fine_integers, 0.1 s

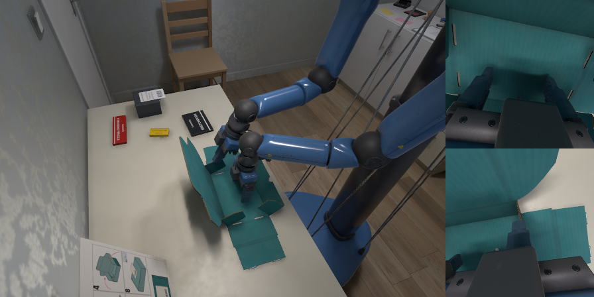R 538 -111 87, 42 2 -91, 4 -100 0, 0. L 479 -1 34, 8 1 -100, 3 -100 0, 85. Base. Camera 685 507 825, -18 -66 -73, -97 25 1
53792,-11098,8739,-30581,-578,-6780,0,47866,-121,3440,-31332,-486,-1326,8463,0,0,0

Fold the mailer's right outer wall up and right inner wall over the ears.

53344,-11122,7200,-30558,-556,-6741,0,46766,1773,7170,-31136,-497,-3639,6765,19,10,4
